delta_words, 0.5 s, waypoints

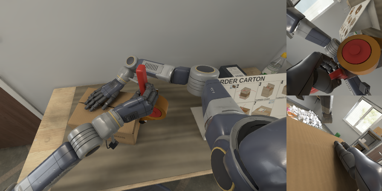R -168 520 369, -25 95 -20, -73 -32 -60, 32, tips 55 104 75, 26 145 95, 4 156 99, -19 149 92, -41 123 85. L 10 333 298, 23 5 97, -96 18 22, 16, tips 16 -27 125, 26 -57 124, 5 -59 125, -12 -60 121, -25 -59 108. Base. Head -20 50. Camera 625, 0 77 64, 100 0 0

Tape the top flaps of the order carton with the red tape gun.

R down 10 near 1 tipaway 2 ccw 1 tipright 2 close 16t501501500i501498503m500494507r505493509l501499502 L left 2 down 5 away 1 tipleft 1 close 15t504453475i493521490m500509497r500506498l500504499 B500500500 E499500
